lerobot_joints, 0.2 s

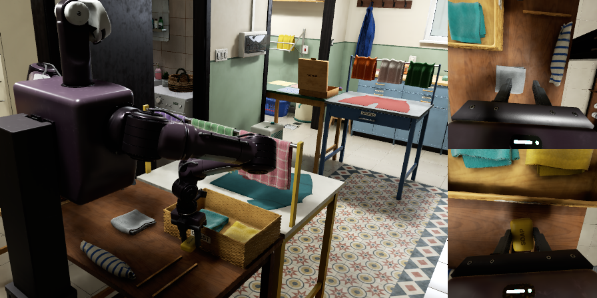R joints 74 33 -113 111 -62 -32 154, 360 -105 73, 14 0 -99, 18 -98 2, 45. L joints 102 64 -118 135 -64 -4 68, 327 179 212, 0 -20 -98, -100 -1 0, 44. Torso joints 847. Base. Camera -510 -892 839, 75 57 -34, 61 -79 3
{"right_j1.pos": 74.5, "right_j2.pos": 33.0, "right_j3.pos": -113.2, "right_j4.pos": 111.4, "right_j5.pos": -61.9, "right_j6.pos": -31.6, "right_j7.pos": 154.3, "right_grip.pos": 41, "left_j1.pos": 102.5, "left_j2.pos": 63.9, "left_j3.pos": -117.8, "left_j4.pos": 134.6, "left_j5.pos": -63.7, "left_j6.pos": -3.5, "left_j7.pos": 67.7, "left_grip.pos": 40, "t1.pos": 847.3, "forward.pos": 0.0, "left.pos": 0.0, "turn_left.pos": 0.0}

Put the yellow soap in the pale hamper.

{"right_j1.pos": 76.7, "right_j2.pos": 34.3, "right_j3.pos": -111.2, "right_j4.pos": 114.7, "right_j5.pos": -65.9, "right_j6.pos": -30.0, "right_j7.pos": 157.2, "right_grip.pos": 38, "left_j1.pos": 102.5, "left_j2.pos": 63.9, "left_j3.pos": -117.8, "left_j4.pos": 134.6, "left_j5.pos": -63.7, "left_j6.pos": -3.6, "left_j7.pos": 67.7, "left_grip.pos": 40, "t1.pos": 847.3, "forward.pos": 0.0, "left.pos": 0.0, "turn_left.pos": 0.0}
